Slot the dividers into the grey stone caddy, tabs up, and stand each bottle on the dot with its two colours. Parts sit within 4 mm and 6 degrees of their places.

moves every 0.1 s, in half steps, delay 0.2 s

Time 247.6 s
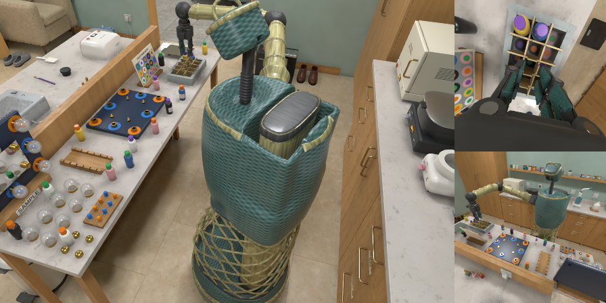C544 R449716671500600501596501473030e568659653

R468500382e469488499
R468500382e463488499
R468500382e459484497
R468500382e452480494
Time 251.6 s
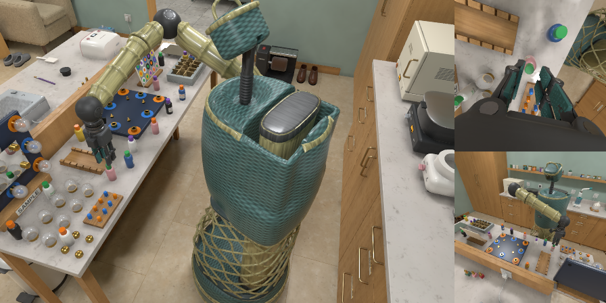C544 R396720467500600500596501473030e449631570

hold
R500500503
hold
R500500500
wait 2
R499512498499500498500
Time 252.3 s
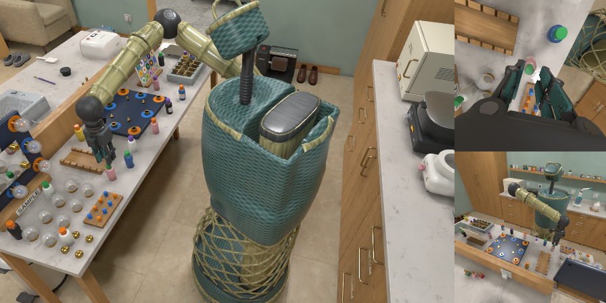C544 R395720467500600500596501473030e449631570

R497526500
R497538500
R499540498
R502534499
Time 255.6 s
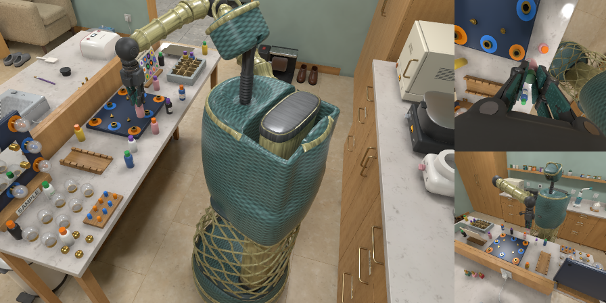C544 R417699539500600499596500473018e499630627

R537502624
R537500624
R537500621
R537500621
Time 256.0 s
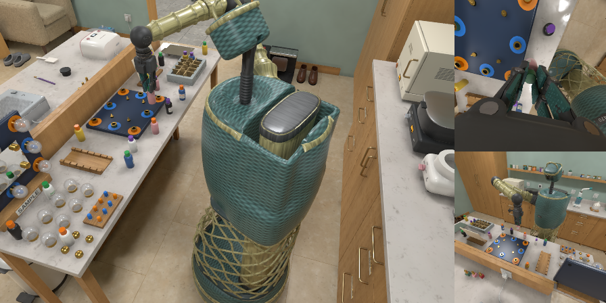C544 R425699565500600499596500473018e520636639

R537500621e590536536
R538500623e586540531
R537502624
R535502622
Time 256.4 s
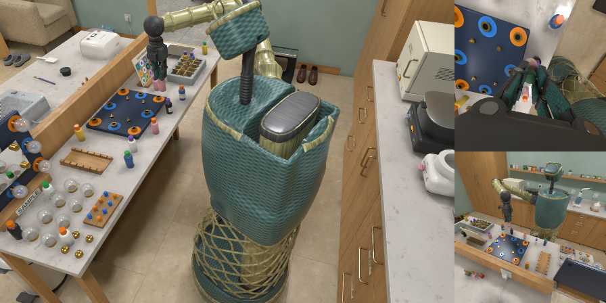C544 R434699591500600499596500473018e540643647

R537500621
R537500621
R538502623
R535500622e557532508
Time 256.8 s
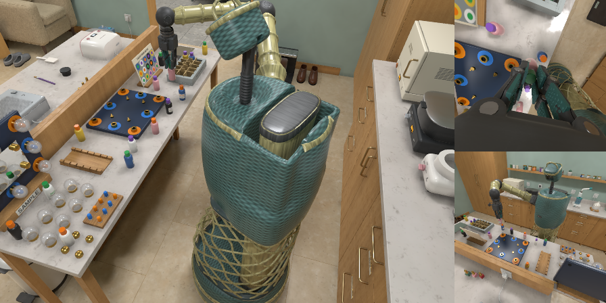C544 R442699617500600499596500473018e557650651

R535500622
R535500622
R537500621
R537500621
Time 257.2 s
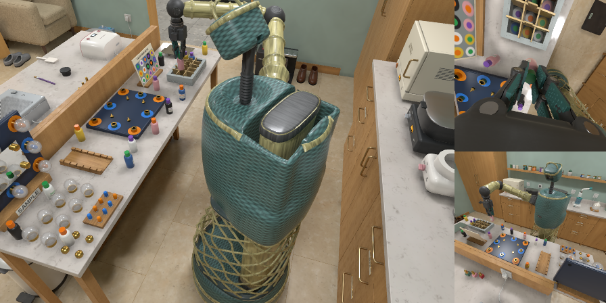C544 R450699643500600499596500473018e569656652

R535502622
R535500622e522522503
R536500620e517518502
R534500614
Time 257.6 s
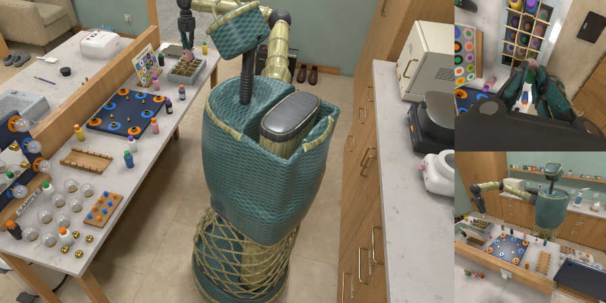C544 R458699669500600499596499473018e575660652

R530502596
R522508577
R515516554
R509522534
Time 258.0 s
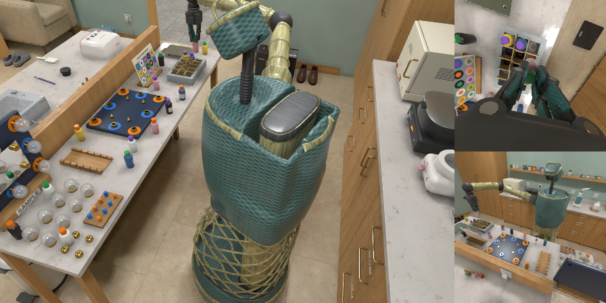C544 R464700690500600499596500473018e577661652

R504522515
R500516503
R499510498
hold
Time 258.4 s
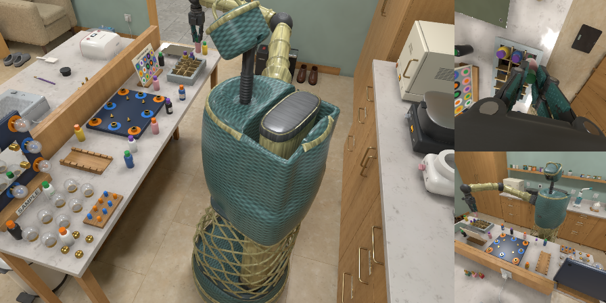C544 R466704695500600500596499473018e577663653

hold
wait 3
R499496496
hold
hold
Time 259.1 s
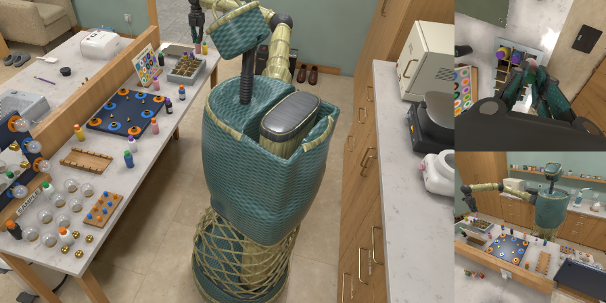C544 R466705695500600500596499473018e577663653

hold
R500514497
R499528496
R500538497
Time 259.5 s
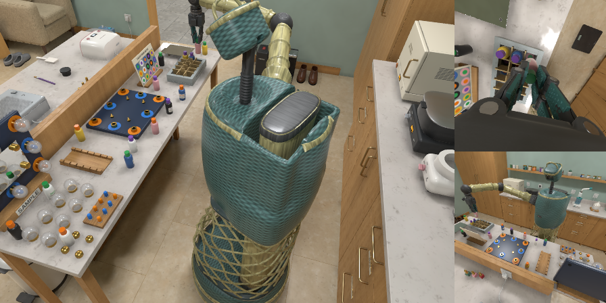C544 R465705694500600500596500473018e577663653

R499540498
R499542498
R500540497
R500540497
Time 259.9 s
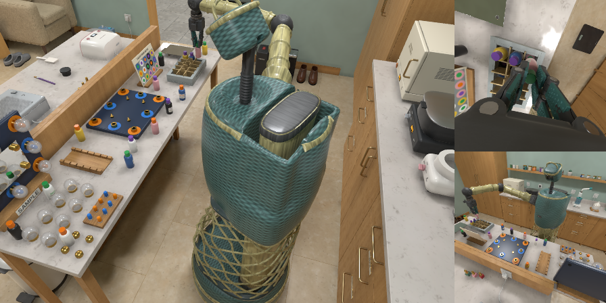C544 R465714694501600500596499473018e578666653

R500540500
R500540500e502520503
R499536498
R500526497
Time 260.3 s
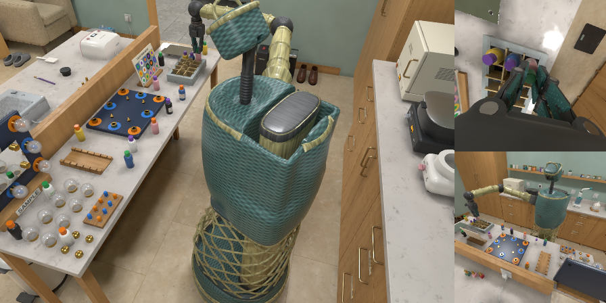C544 R465723694500600500596499473018e579669654

R499514498501498502500
hold
R499502498500500500500
hold
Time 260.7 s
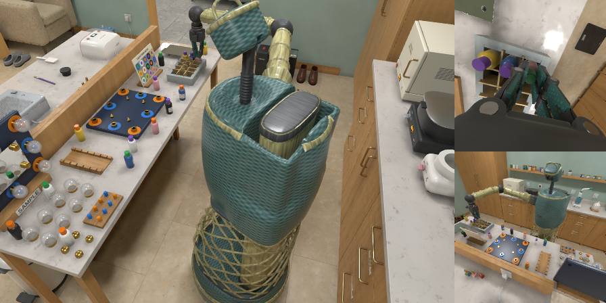C544 R466727694500600500596500474018e579671654

hold
R499502498500500500512
hold
R499502498
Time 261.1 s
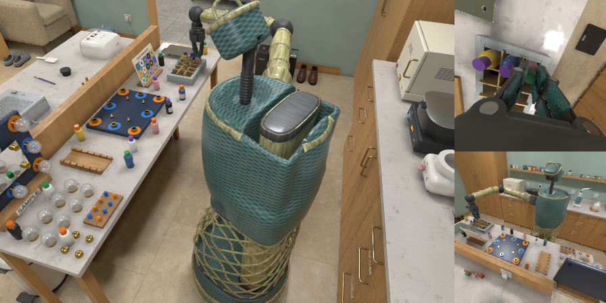C544 R466728694500600500596500473021e579671654

hold
R500486497
R500464497
R498448491
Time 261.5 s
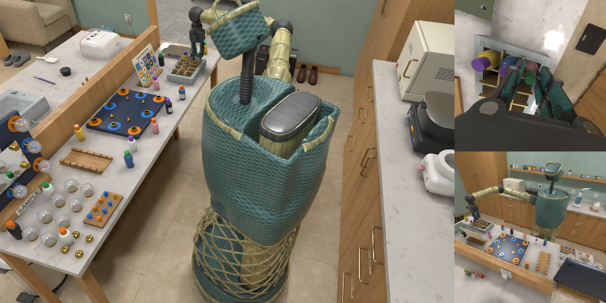C544 R466727694500600500596500473030e579670654

R494444479
R489458460
R483478437
R479496415
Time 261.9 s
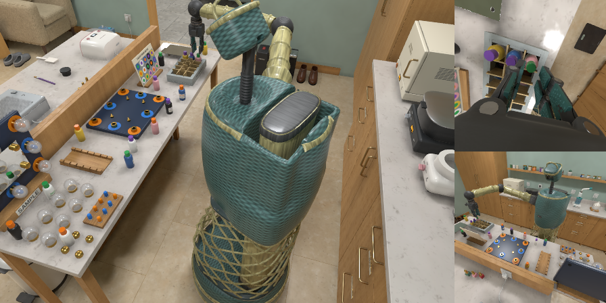C544 R464717690500600500596500474030e579667653

R475500397
R473498389e493498501
R471498385
R471500385
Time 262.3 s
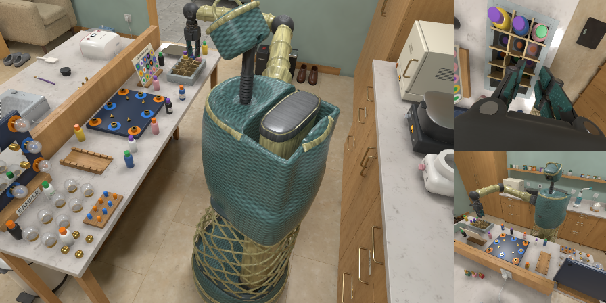C544 R459716669500600501596500473030e579666653

R469500387
R471500385
R472500387e466488502
R472498387e458488502
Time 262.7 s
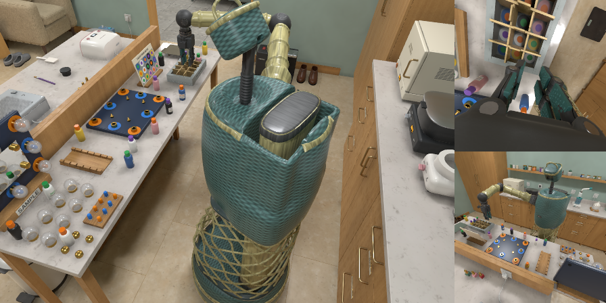C544 R453716645500600501596500473030e573662653

R469500387e453484502
R471500385e445478498
R471500385e442480497
R471498385
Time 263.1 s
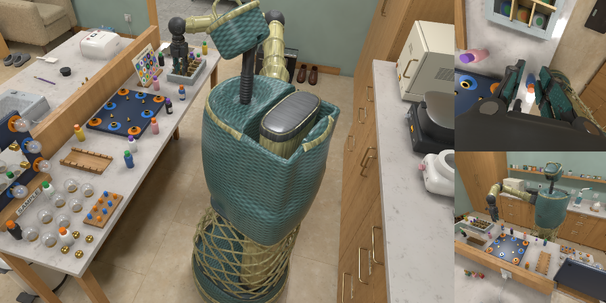C544 R448716621500600501596500473030e563659653

R471500385
R472500390
R473500394
R475504407e432484488
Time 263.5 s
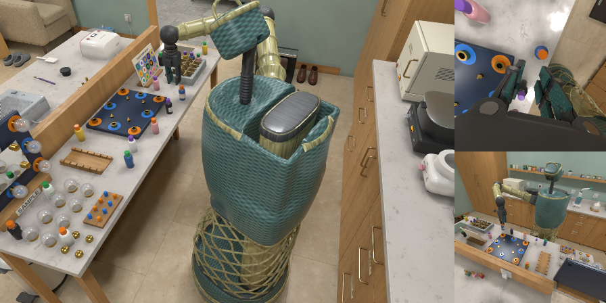C544 R442716598500600501596500473030e549653651

R480510429e444492491
R486516450e459498494
R492516471e473502495
R496514485
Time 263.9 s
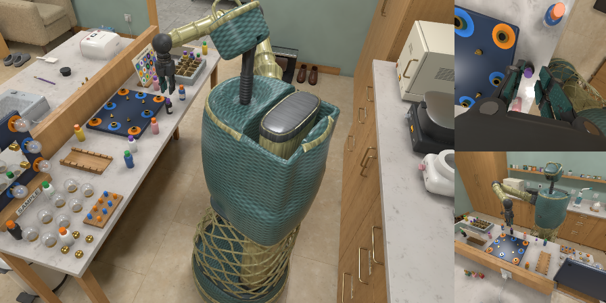C544 R438718582500600500596500473030e537650649

hold
R500502500
hold
hold
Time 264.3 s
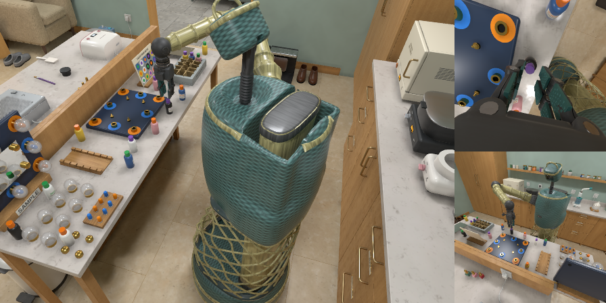C544 R437720580500600500596500473030e535651649

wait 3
R498502501
R500502503
R500500500
hold
hold
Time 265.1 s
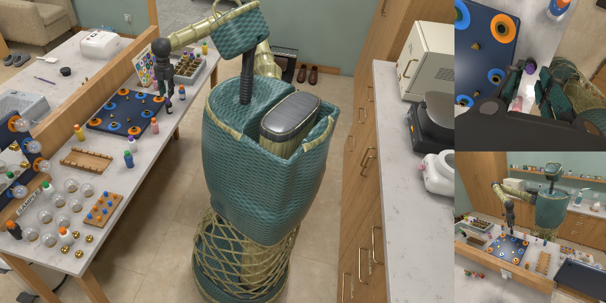C544 R437721580500600500596500473030e535651649

R499512498
R502524499
R502536499
R502540499
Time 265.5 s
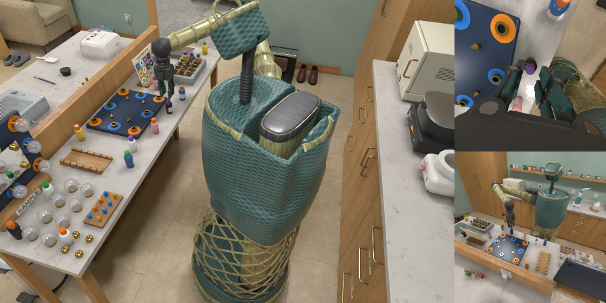C544 R437722580500600500596500473030e535652649

R499534498
R499522498501500502500
hold
R502502499
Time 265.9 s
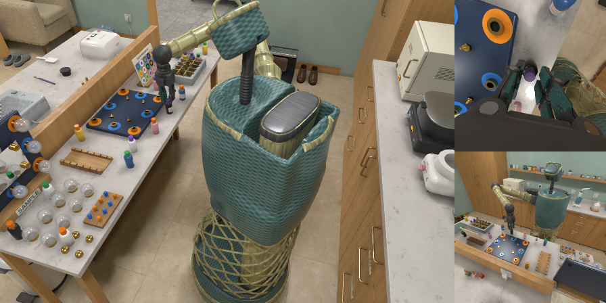C544 R437729580500600500596500473030e534654650

hold
hold
R500500500500500500482
hold
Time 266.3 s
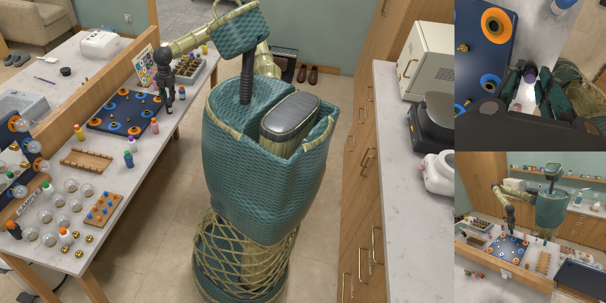C544 R437730580500600500596501473030e534654650

hold
hold
R499496498
R499478498500500500494
R500456500
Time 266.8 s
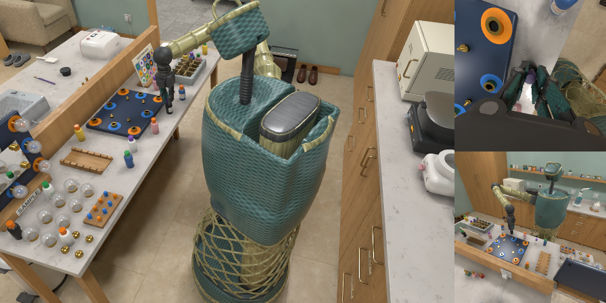C544 R438730580500600500596500473017e534654650

R500430500e511476494
R500412500e511470491
R500406510e517462489
R501408524e524468491
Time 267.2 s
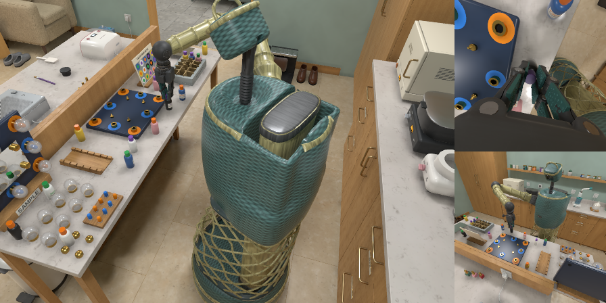C544 R437719580499600500596501473017e536649649

R502424547
R503444572
R505470590
R507490602
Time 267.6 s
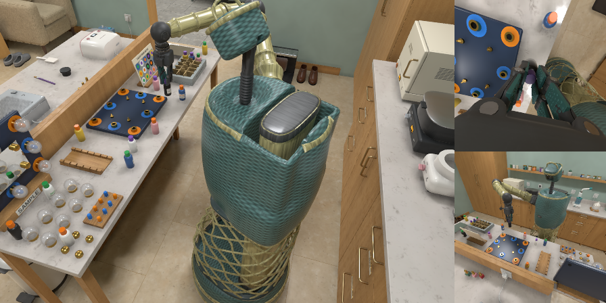C544 R438701588499600500596501473017e544645648

R505500606502500499500
R503502607
R505502606e533526510
R505502606e530526509
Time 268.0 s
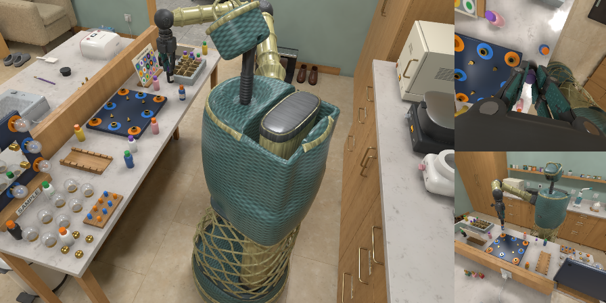C544 R439699610500600500596500473017e553649650

R506500607e525520506
R506500607e521514504
R505500606e517516505
R502500606
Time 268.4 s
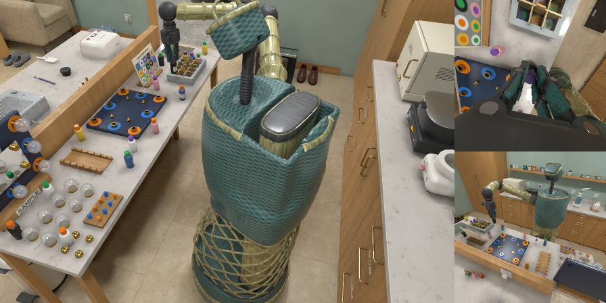C544 R440699633500600500596500473017e559654652

R502502606
R503500607
R505498606
R503498604
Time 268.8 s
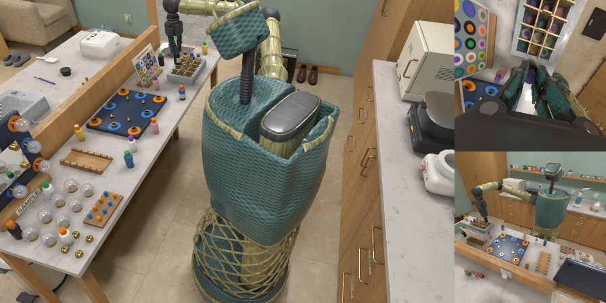C544 R441699656500600499596500474017e560656653

R502500600
R502502593
R504506576
R502512557
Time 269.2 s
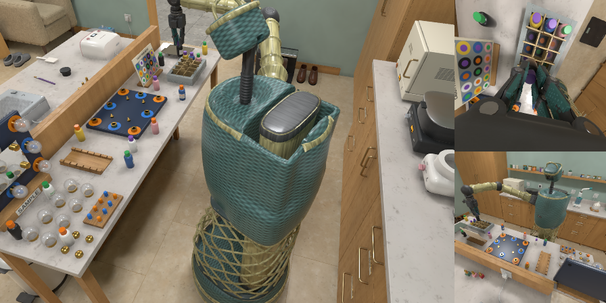C544 R442699678500600499596500473017e558657653

R500518536
R498522517
R498520507
R498514501500500500500
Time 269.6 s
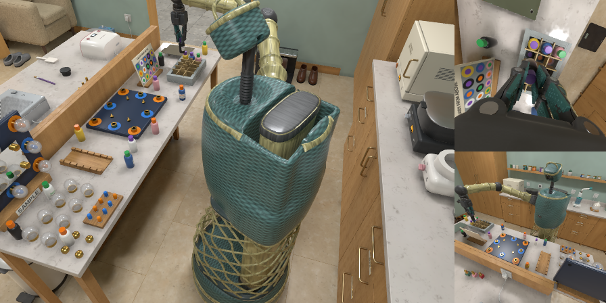C544 R443702689500600500596500473017e557658653

R499508498
hold
hold
hold
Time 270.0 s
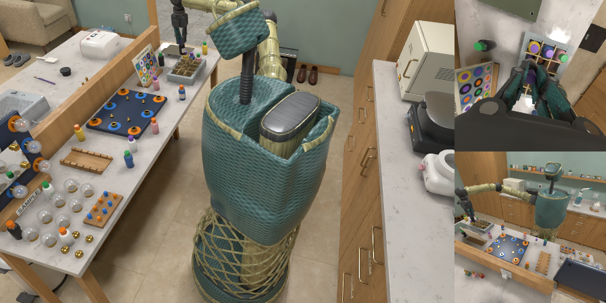C544 R443705690500600500596500473017e557659653

R500498497
hold
R499498496
R499498496
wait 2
R500512500494500499500e500516503
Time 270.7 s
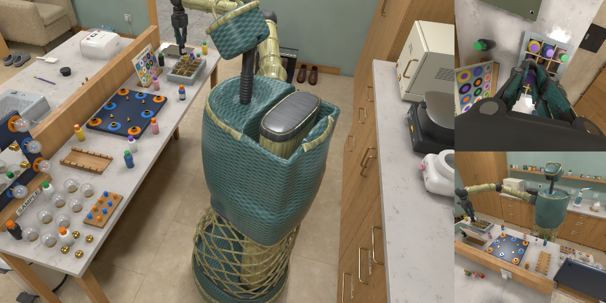C544 R443705690500600500596500473017e557659653

R501526502488500501500
R501538502
R500540500
R500538497
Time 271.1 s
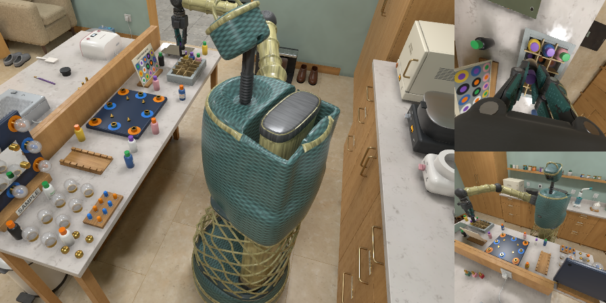C544 R443709690500600495596499473017e557663654

R499536498
R499540498
R500548497
R500564497
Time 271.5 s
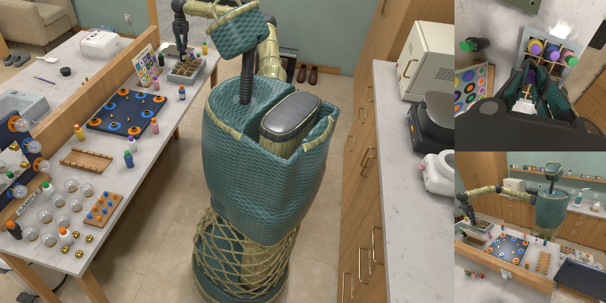C544 R443716690499600495596499473017e557665655

R500568500
R500572500
R499576498
R500576497
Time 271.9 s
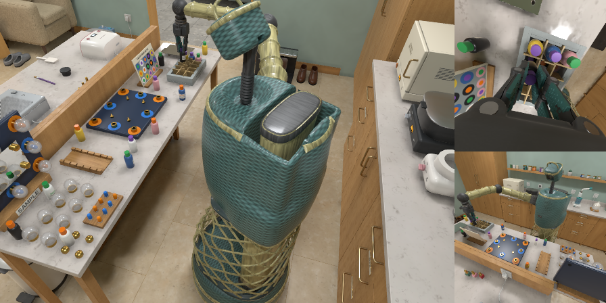C544 R443718690497600496596501473018e558666655

R495508507500500500500
hold
R497508502500500500500
hold
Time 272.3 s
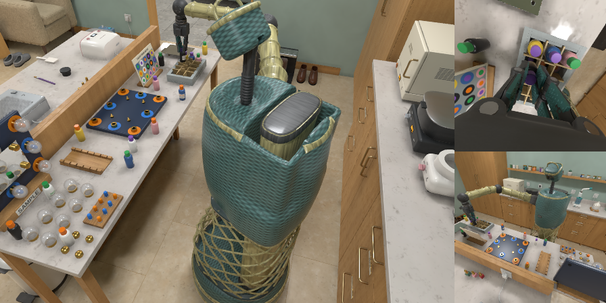C544 R442718691497600495596502473018e557666655

R500508497
R501508502
R501506502
R500504500
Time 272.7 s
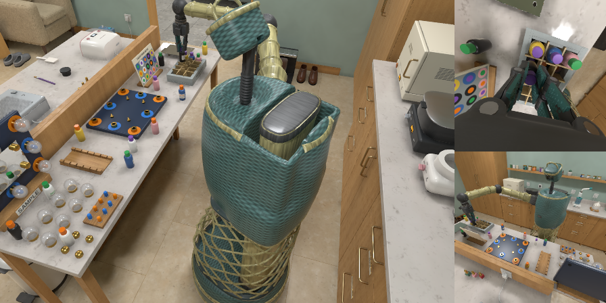C544 R442718691497600495596502473018e558666655

R500502500
R500500500
R500498500
R499490498
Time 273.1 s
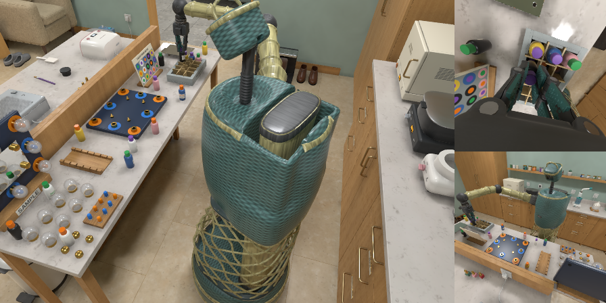C544 R442718691497600495596501473018e558665655

R498484497502500499500
R499484496506500498500
R502488493513500497500
R501490492516500498500
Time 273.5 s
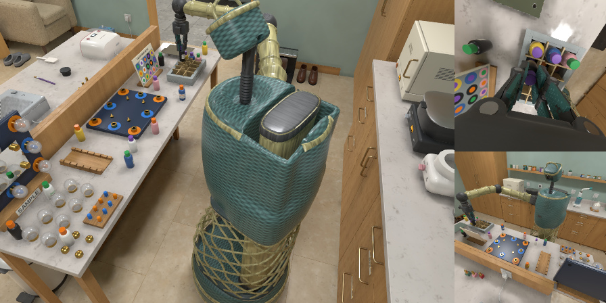C544 R442716691498600497596501473018e557664655

R501490492513500497500
R499494493510500497500
R499496496508500497500
R500498497
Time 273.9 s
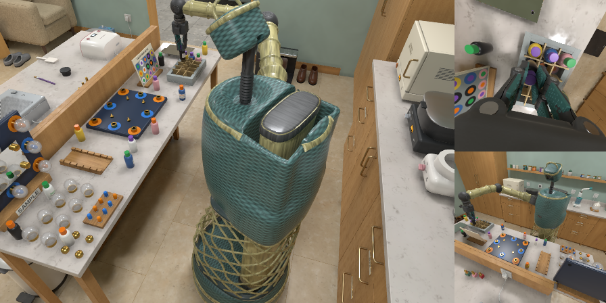C544 R442714690500600507596502473018e559662654

hold
hold
hold
hold
hold
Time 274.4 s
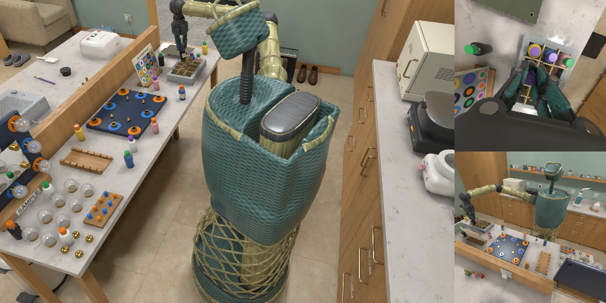C544 R443714690501600508596501473018e558662654

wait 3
R500502497501500502500
R502508496500500503500
R500518497
R499526498
R499534498
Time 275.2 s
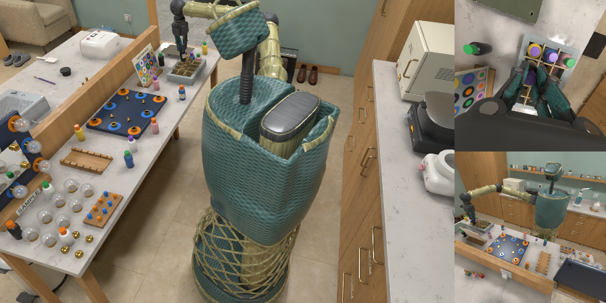C544 R443716689499600508596503473018e560663654

R500540497
R500542497
R499538498
R499528498
